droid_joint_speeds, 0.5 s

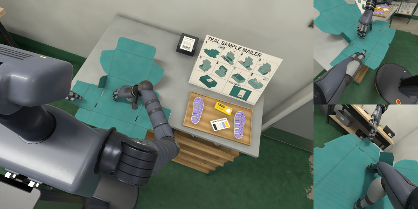R joints 25 18 -45 85 62 -68 -58, 445 -17 835, 1 3 -100, -3 100 3, 96, tips 15 -12 123, 21 106 124, 4 106 125, -13 107 122, -28 103 103. L joints -11 71 -28 116 87 -46 -8, 277 257 883, -46 -24 -85, -76 61 24, 29, tips 55 -104 74, 27 -143 97, 5 -153 102, -18 -145 97, -40 -122 85. Torso joints 815. Base. Camera -39 -268 1856, 46 7 -88, 32 -94 10

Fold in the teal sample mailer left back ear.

[0.00, 0.00, 0.00, 0.02, -0.01, 0.00, 0.01, 0.00, 0.000, 0.000, 0.000, 0.000, 0.000, 0.000, 0.000, 0.000, 0.000, 0.000, 0.000, 0.000, 0.000, 0.000, 0.000, -1.12, 0.40, 0.16, 0.44, -1.57, 0.90, 1.21, 0.70, 0.000, 0.000, 0.000, 0.000, 0.000, 0.000, 0.000, 0.000, 0.000, 0.000, 0.000, 0.000, 0.000, 0.000, 0.000, -0.001, 0.000, 0.000, 0.000]
